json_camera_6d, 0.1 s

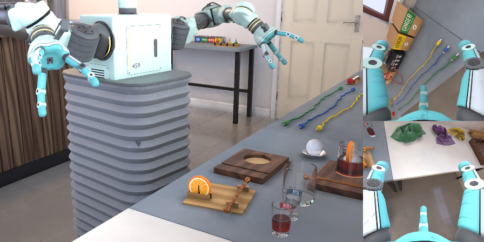R -275 -73 1006, 36 77 -52, -92 20 -34, 142, tips 0 -82 147, 71 41 147, -71 41 147. L 395 -247 1711, 65 73 -21, -72 51 -47, 142, tips 0 82 147, 71 -41 147, -71 -41 147. Base. Camera 1249, 0 -96 -27
{"right": {"position": [-0.275, -0.073, 1.006], "rotation": [0.160, -0.601, -0.783, -0.918, 0.200, -0.341], "gripper": 0.142, "thumb": [0.000, -0.082, 0.147], "index": [0.071, 0.041, 0.147], "middle": [-0.071, 0.041, 0.147]}, "left": {"position": [0.395, -0.247, 1.711], "rotation": [0.239, -0.454, -0.858, -0.720, 0.510, -0.470], "gripper": 0.142, "thumb": [0.000, 0.082, 0.147], "index": [0.071, -0.041, 0.147], "middle": [-0.071, -0.041, 0.147]}, "base": [0.000, 0.000, 0.000]}

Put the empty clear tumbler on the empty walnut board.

{"right": {"position": [-0.269, -0.069, 1.002], "rotation": [0.163, -0.597, -0.785, -0.918, 0.199, -0.342], "gripper": 0.142, "thumb": [0.000, -0.082, 0.147], "index": [0.071, 0.041, 0.147], "middle": [-0.071, 0.041, 0.147]}, "left": {"position": [0.401, -0.243, 1.706], "rotation": [0.241, -0.450, -0.860, -0.723, 0.508, -0.468], "gripper": 0.142, "thumb": [0.000, 0.082, 0.147], "index": [0.071, -0.041, 0.147], "middle": [-0.071, -0.041, 0.147]}, "base": [-0.001, 0.000, 0.000]}
